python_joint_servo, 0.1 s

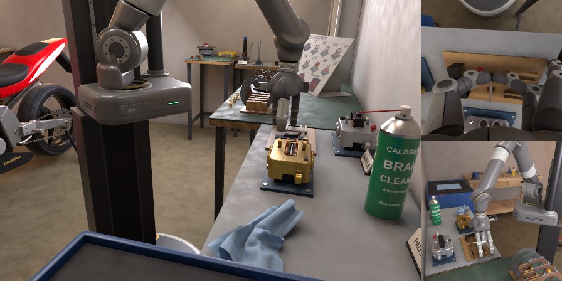R joints -53 27 8 117 -26 46 -68, 310 393 29, 5 -8 -100, -61 79 -9, 2, tips 0 -14 158, 30 113 166, 0 12 160, -30 114 165. Torso joints 735. Base. Camera 951 -346 357, -75 55 -36, 59 81 1
arm.servo_j([-0.926, 0.475, 0.148, 2.036, -0.450, 0.804, -1.187])
arm.gripper.move(0.002)
arm.move_thumb(0.000, -0.014, 0.158)
arm.move_index(0.030, 0.113, 0.166)
arm.move_middle(0.000, 0.012, 0.160)
arm.move_ring(-0.030, 0.114, 0.165)
torso.move(0.735)
base.move(0.000, 0.000, 0.000)

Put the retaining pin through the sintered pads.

arm.servo_j([-0.827, 0.393, 0.191, 2.082, -0.381, 0.811, -1.302])
arm.gripper.move(0.000)
arm.move_thumb(0.000, -0.007, 0.154)
arm.move_index(0.030, 0.107, 0.170)
arm.move_middle(0.000, 0.000, 0.154)
arm.move_ring(-0.030, 0.107, 0.170)
